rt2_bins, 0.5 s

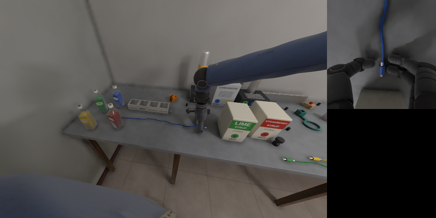R 648 132 7, 5 -12 -99, 91 42 0, 29, tips 0 -26 158, 15 25 160, -15 25 160. Base. Head 35 40. Camera 126 48 568, 62 44 -65, 58 -81 0

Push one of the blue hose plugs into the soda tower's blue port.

0 127 128 113 129 127 127 216 128 131 125 128 126 126 128 125 126 128 128 128 128 128
